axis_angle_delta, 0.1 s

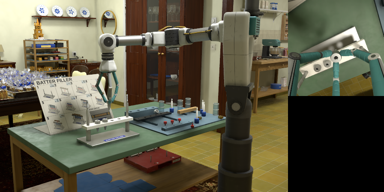R 638 -32 178, -2 0 -100, -98 -18 1, 21, tips 0 -17 199, 15 8 199, -15 9 199. Base. Camera -200 1322 507, 42 -89 -19, -90 -43 0

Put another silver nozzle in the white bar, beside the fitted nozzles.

position: -3.1 3.1 -1.4; rotation: 0.49 -0.87 0.11 0.3; gripper: 0.7; thumb: 0.0 0.9 -0.3; index: -1.3 -0.9 -0.5; middle: 1.4 -0.8 -0.5
base: 0.0 0.0 0.0
